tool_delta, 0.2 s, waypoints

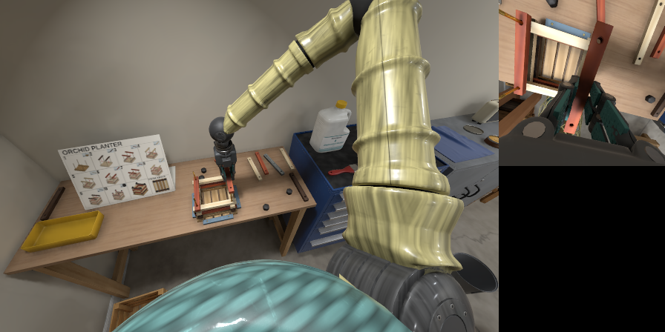R -93 587 516, 1 100 0, 97 -1 23, 21. Base. Head -27 46. Camera 782, 0 72 69, 100 0 0

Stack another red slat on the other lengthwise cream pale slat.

R500498504500500500479
